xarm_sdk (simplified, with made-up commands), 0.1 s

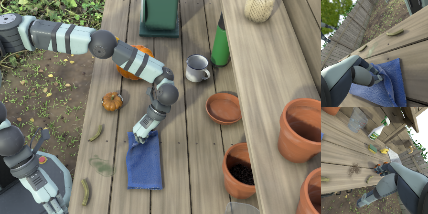R 581 2 1072, 0 0 -100, 100 0 0, 81, tips 13 -10 103, 18 89 104, 3 90 105, -11 90 102. L 520 364 913, 0 -2 -100, 6 100 -2, 0, tips 15 -29 105, 14 -42 105, 5 -38 53, -9 -36 47. Camera 1013 -95 1909, -43 47 -77, 71 71 5
right.set_servo_cartesian([580.5, 2.1, 1072.3, -179.9, 0.1, 90.0])
right.set_gripper_position(850)
right.move_thumb(12.5, -10.3, 103.3)
right.move_index(17.8, 89.0, 104.3)
right.move_middle(3.3, 89.6, 105.3)
right.move_ring(-10.6, 89.9, 102.2)
left.set_servo_cartesian([520.4, 364.4, 913.1, -179.1, 0.0, 176.7])
left.set_gripper_position(0)
left.move_thumb(15.0, -28.9, 105.2)
left.move_index(14.2, -42.0, 105.2)
left.move_middle(5.1, -37.7, 52.8)
left.move_ring(-8.7, -36.4, 46.7)

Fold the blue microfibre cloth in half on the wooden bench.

right.set_servo_cartesian([580.6, 2.1, 1072.2, -179.9, 0.1, 90.0])
left.set_servo_cartesian([518.7, 358.1, 912.8, -179.1, 0.0, 176.7])
left.move_thumb(14.3, -46.4, 99.0)
left.move_index(17.0, -26.0, 98.4)
left.move_middle(5.1, -37.7, 52.7)
left.move_ring(-8.6, -35.9, 46.9)
